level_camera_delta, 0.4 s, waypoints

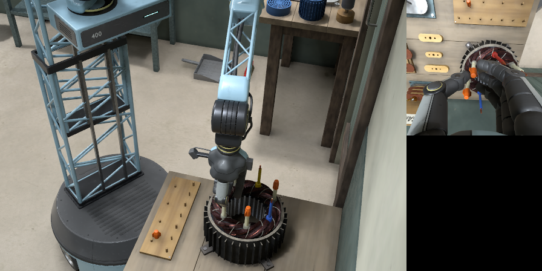R 68 1101 949, 0 100 -1, 28 1 96, 18, tips 0 -21 175, 30 14 176, 0 20 178, -30 15 176. Base. Camera 2140, 0 68 73, 100 -1 0

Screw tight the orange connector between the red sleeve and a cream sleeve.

R499498500500424501502t500498501i500505501m500500500r500504501 B500500500
